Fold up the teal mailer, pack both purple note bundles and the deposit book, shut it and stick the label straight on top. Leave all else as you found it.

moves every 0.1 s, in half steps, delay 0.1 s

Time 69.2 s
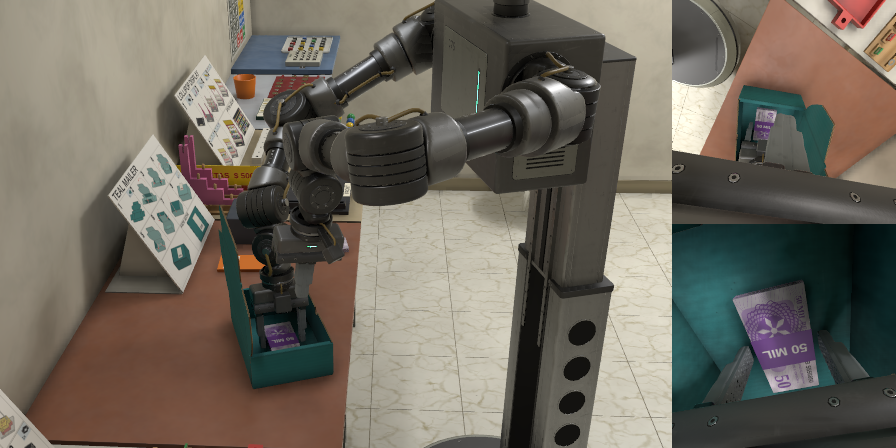C527 R473751601504599486597500525072e480652663 L485692552486598511404489476000e516605492

R495406513
R497394521
R495398551e468434565
R494416582502502499500
R495454613501518497500
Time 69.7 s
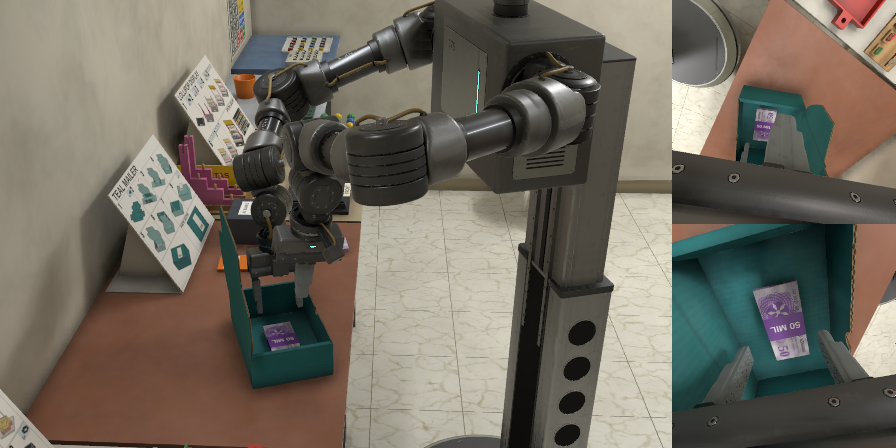C527 R472730607503599486597501525072e474640673 L485692552486598511404489476000e516605492

R494484630499536498503
R494502639499558498500
R495504637500576500505
R499506637502584499500e537500628
R503508635502586499500e545498622
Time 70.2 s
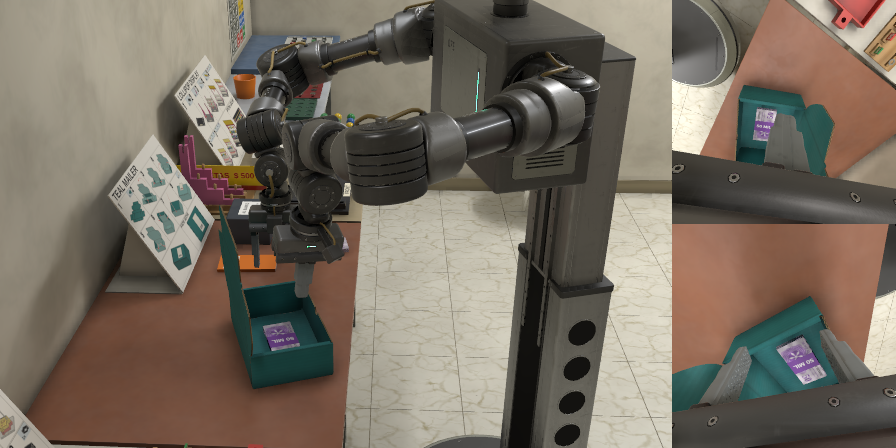C527 R470724637498599486599500489077e476638705 L485692553486598511404489476000e516605492

R516516631500586500500e554502614
R534526625500586500504e563510608
R548536623500586500500e567512599
R554538618500586500500
R560540616500586500500
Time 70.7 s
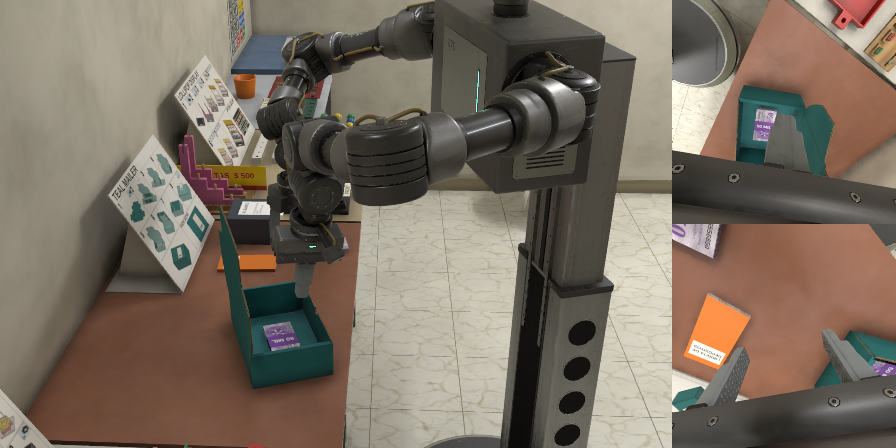C527 R476729670489599491565500424081e490639733 L485692552486598511404489476000e516605492

R559540614500582500500
R556538608500558500500
R551536602500532500503
R544530586500514500500
R532522565
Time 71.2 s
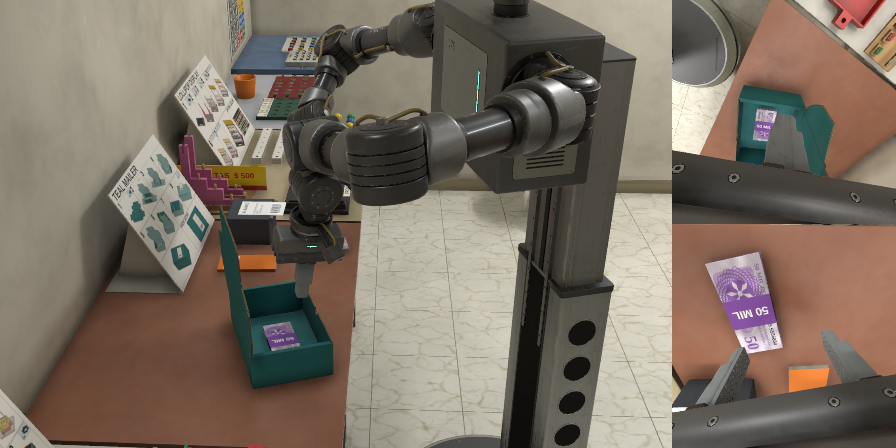C527 R490739697486599498513500401084e510639753 L485692552486598511404489476000e516605492

R519512537
L499500498
hold
hold
hold
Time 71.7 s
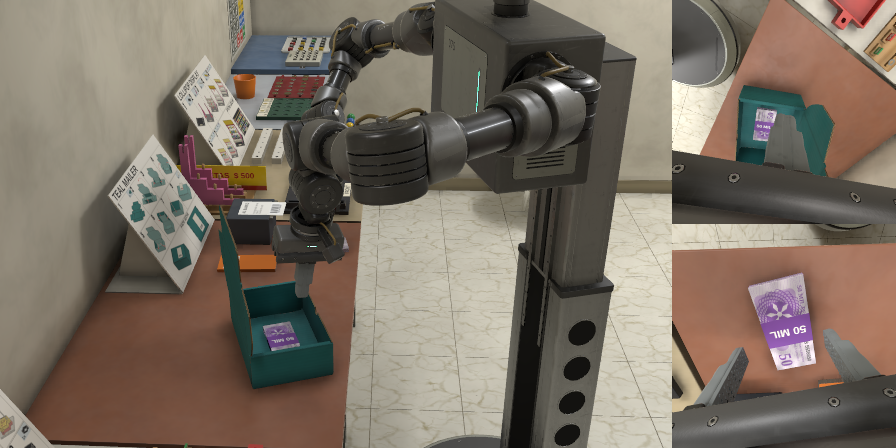C527 R495742706486599499511500401084e517637758 L485692552486598511404489476000e516605492

hold
hold
R500518496
R498536492
R499542494
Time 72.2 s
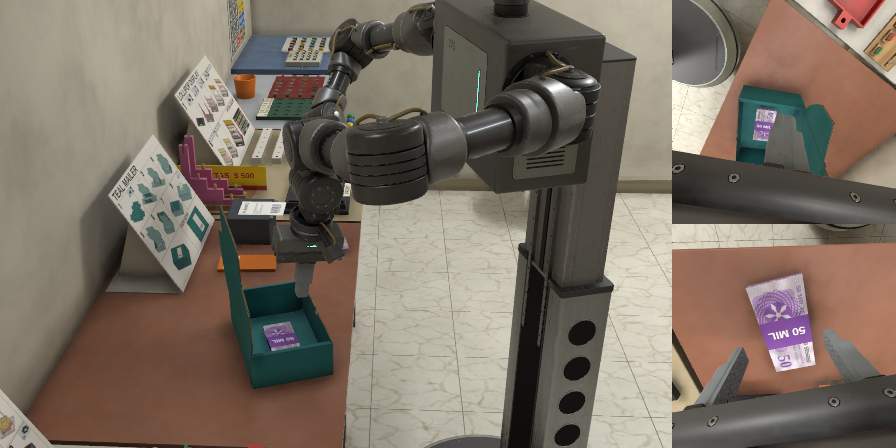C527 R495744706486599499511500401084e517638758 L485691552486598511404489476000e516605492

R498536496500500500495e492518488
R499528498e493514490
R502520499e495508494
R502510499
hold
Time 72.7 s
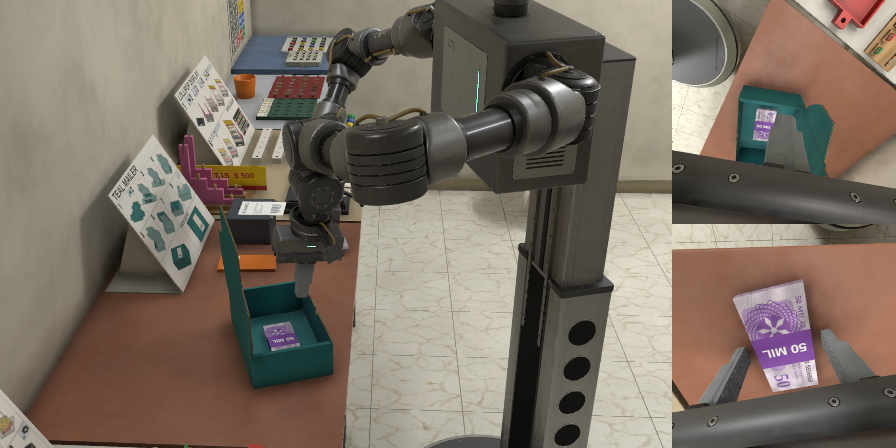C527 R494752705486599499511500401079e515642755 L485691552486598511404489476000e516605492

R500500500
R500500500500500500470
hold
hold
hold
